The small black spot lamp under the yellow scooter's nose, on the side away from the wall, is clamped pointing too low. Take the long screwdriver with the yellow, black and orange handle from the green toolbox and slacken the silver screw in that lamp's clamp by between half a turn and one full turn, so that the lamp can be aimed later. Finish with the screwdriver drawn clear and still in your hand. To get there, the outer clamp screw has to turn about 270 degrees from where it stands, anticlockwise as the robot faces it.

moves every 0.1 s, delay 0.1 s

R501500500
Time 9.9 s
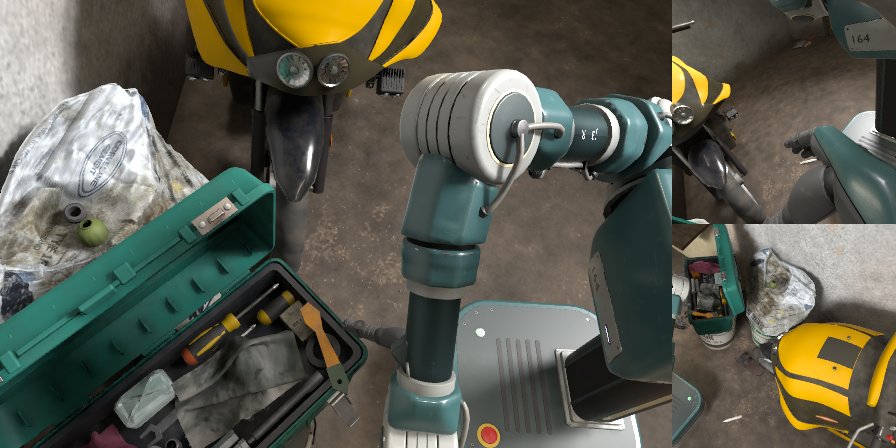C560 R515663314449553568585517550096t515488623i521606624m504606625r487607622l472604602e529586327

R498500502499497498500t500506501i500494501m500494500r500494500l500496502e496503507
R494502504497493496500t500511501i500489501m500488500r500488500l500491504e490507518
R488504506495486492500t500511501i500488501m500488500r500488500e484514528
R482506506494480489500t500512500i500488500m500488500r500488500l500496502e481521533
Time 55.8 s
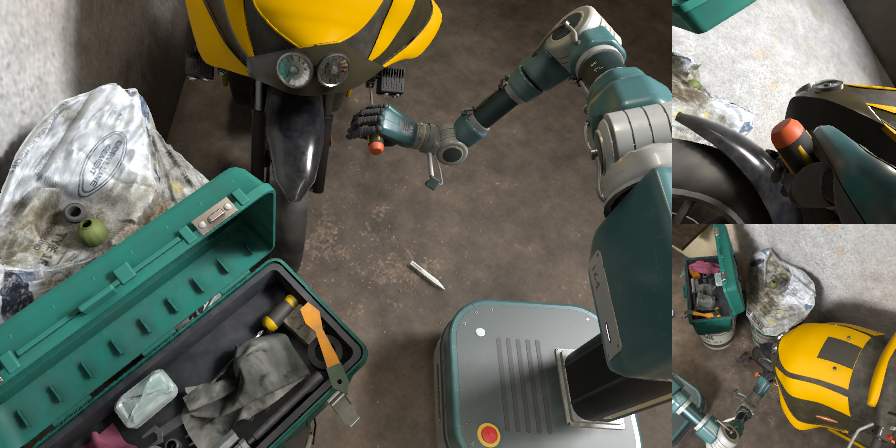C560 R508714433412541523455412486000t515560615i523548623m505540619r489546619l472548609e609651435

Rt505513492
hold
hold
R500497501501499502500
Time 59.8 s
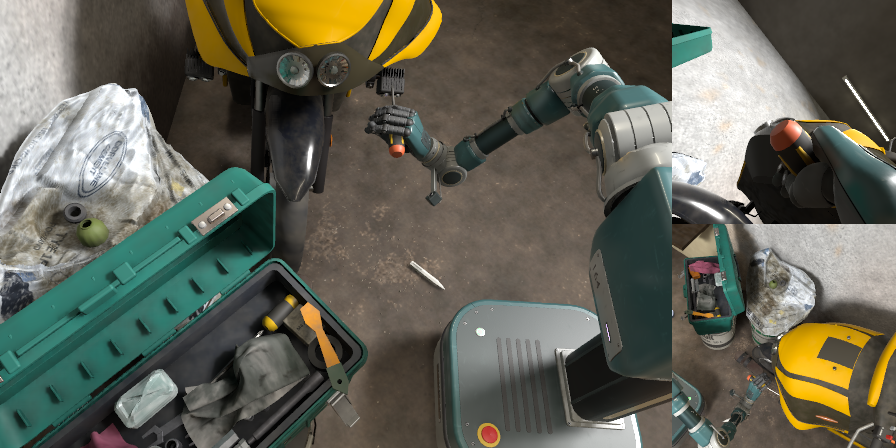C560 R516703428403495522502401487000t513559616i520545621m505538618r489546619l468551610e615669427

Rt507514492l505496499
hold
R500500499t508514491l497499500
R500502496497499500500t509514491l493501500
R501506492492498499500
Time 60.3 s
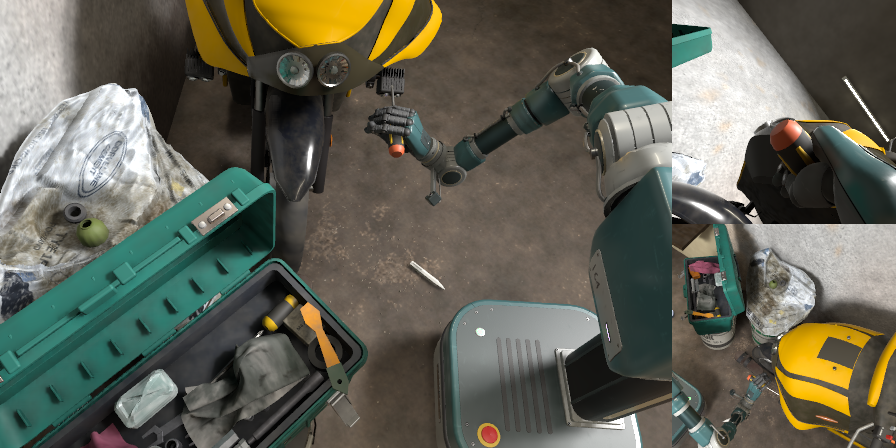C560 R516703428403495522503401487000t513559616i520545621m505538618r489546619l469549610e615669426

R501513489484497498500
R501521487478495497500t507514492l506495498
R501528488474494497500
R501531491472494497500e500516489
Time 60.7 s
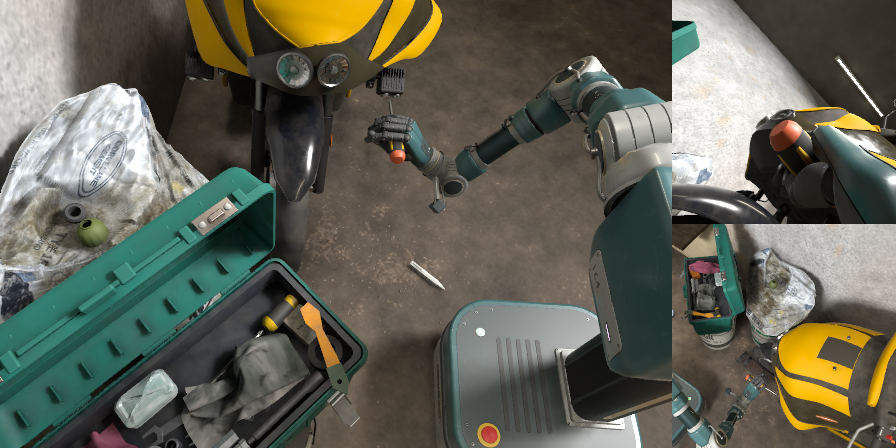C560 R516710423401502517500401511000t513559616i520545621m505538618r489546619l470550609e616675423

R501533494472494497500t509514491l492502501
R501533495472494496500l490503501
R502534496472494496500
R501534497472494496500t507514492i500492497l506495499
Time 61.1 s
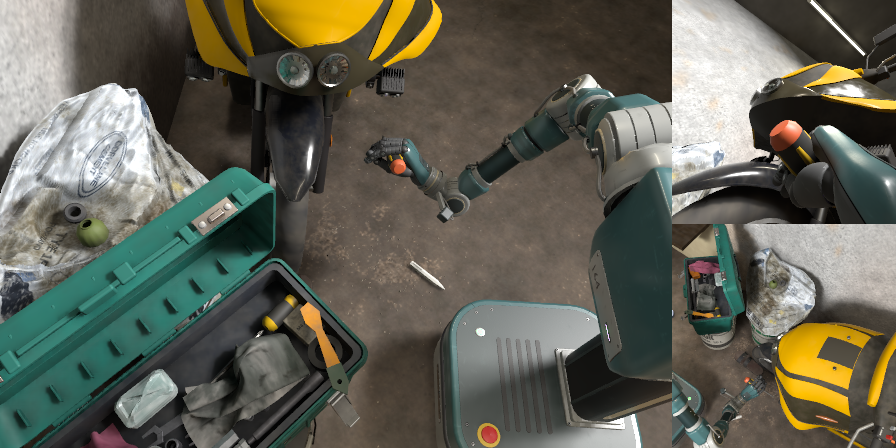C560 R517722421401511507494410544000t513559616i520545621m505538618r489546619l467553610e616680419

R501536499472495497500
R501536500472495497500
R501537499472494496500t508514491l492501500
R500536500472494496500t509514491l490502500
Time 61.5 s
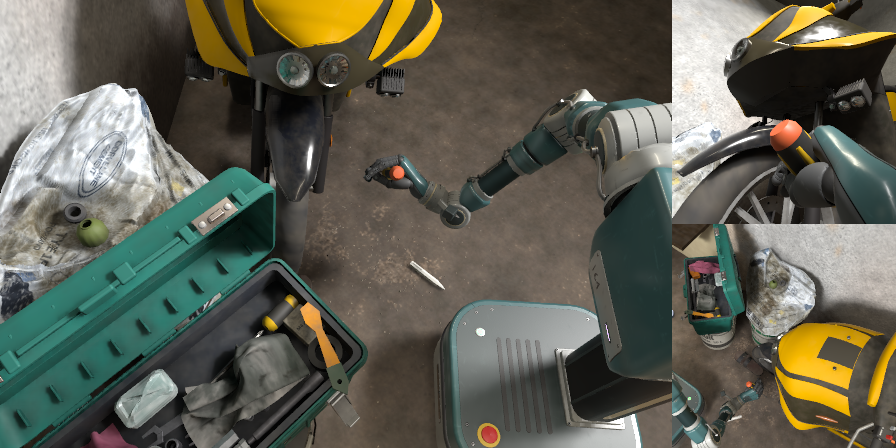C560 R517737420401515494485435574000t513559616i520545622m505539618r489546619l471549610e616685415

R501536501472494496500e490507496
R501537501472494497500t506514492l507495498
R501537501472494497500
R501538501472494496500
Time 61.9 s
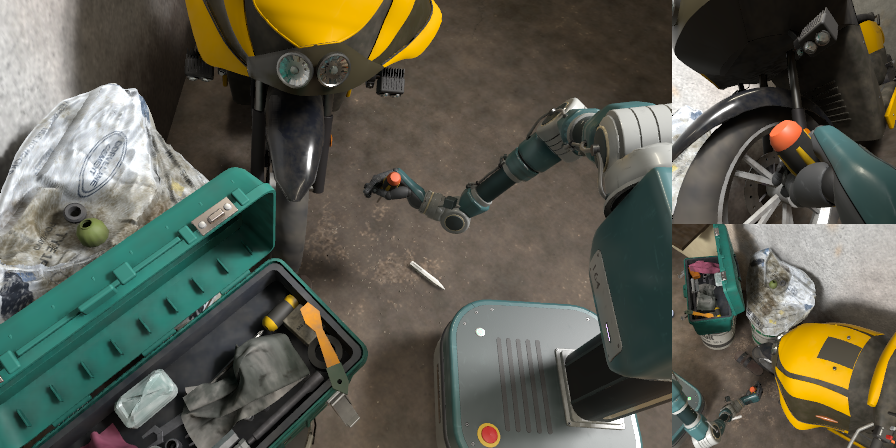C560 R517752420403515479476469592000t514559616i520545622m505539618r489546619l467553610e612688412

R501534502476495496500t508514491l491502500
R500526501481496497500t509514491l489503501
R500515501488498498500
R500506500t506513492l507495499
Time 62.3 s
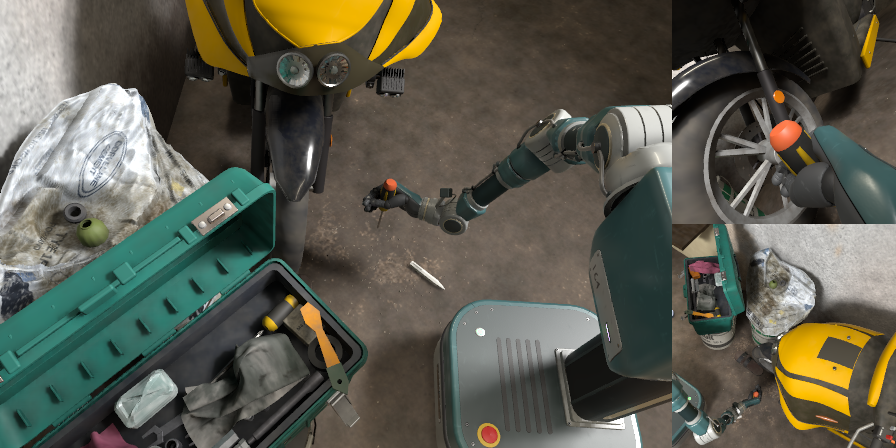C560 R518766420406510467468504595000t514559616i520546622m505539618r489546619l465555610e607692409

hold
hold
Rt509514491l490501500
R500500500
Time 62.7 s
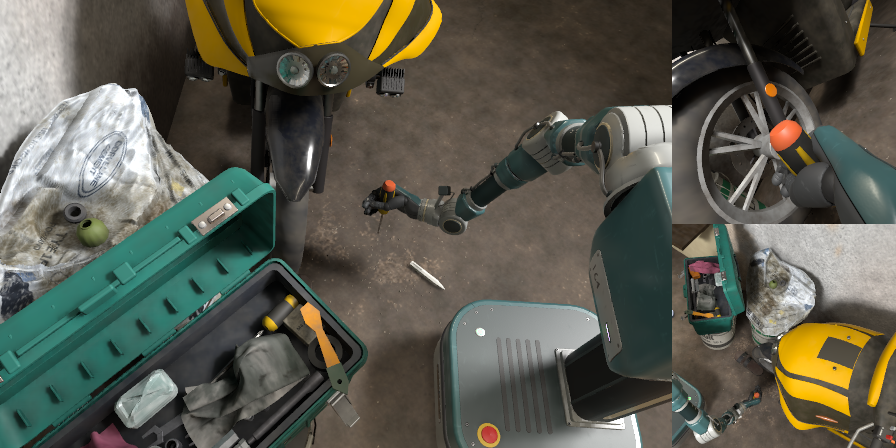C560 R518767420406509467468507594000t513559616i520546622m505539618r489546619l472550609e607692409

R500503500l490501500e498504501
R500509499t506514492l507494499e498510501
R501516500e499517501
R500522500e498523498
